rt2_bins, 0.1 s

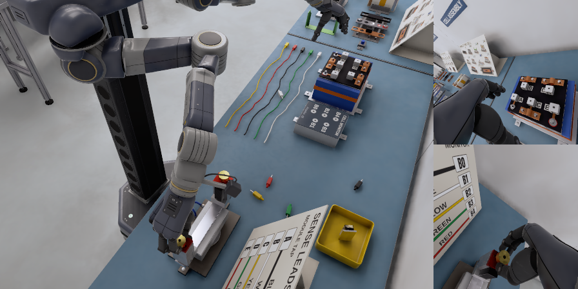R 486 -369 171, 1 0 -100, 7 -100 0, 19, tips 16 29 124, 24 63 125, 5 63 125, -10 43 56, -22 41 51. L 442 510 231, 8 1 -100, -59 -80 -6, 96, tips 15 12 123, 21 -106 124, 4 -106 125, -13 -107 122, -28 -104 102. Base. Camera 754 -587 902, -38 52 -76, 81 59 -1

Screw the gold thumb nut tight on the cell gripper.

0 128 128 127 127 128 89 243 128 128 128 128 128 128 128 128 128 128 128 128 128 128 128 128 128 128 128 128 128 0 128 128 128 128 128 128 128 128 128 128 128 128 128 128 128 128 128 128
